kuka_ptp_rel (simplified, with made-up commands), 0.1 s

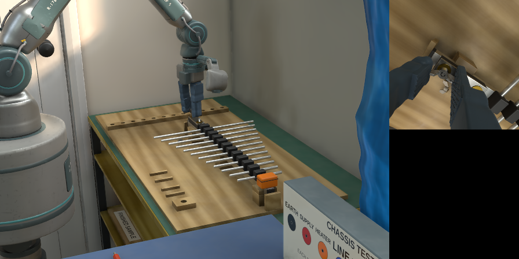R joints -11 37 104 0 39 166, 566 107 96, 0 0 -100, 43 -90 0, 30. Torso joints 147. Base. Camera 177 -1748 707, 19 92 -33, 97 -22 -5

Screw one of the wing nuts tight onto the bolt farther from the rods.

GRIP(45.0)
